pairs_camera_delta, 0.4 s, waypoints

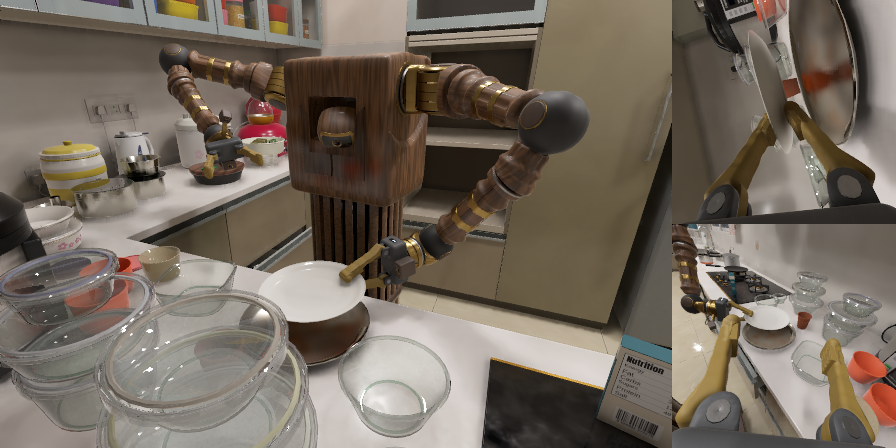R -230 -133 813, 43 47 -77, -90 29 -32, 100. L 23 103 664, -87 31 -37, 14 90 42, 3. Camera 421, -2 -93 -38

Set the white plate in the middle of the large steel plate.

R: position x=+0 y=+0 z=+0 rotation rx=-0.1 ry=-0.1 rz=+0.1 | L: position x=-14 y=+32 z=+12 rotation rx=+8.2 ry=+8.0 rz=-15.2 grip=-3
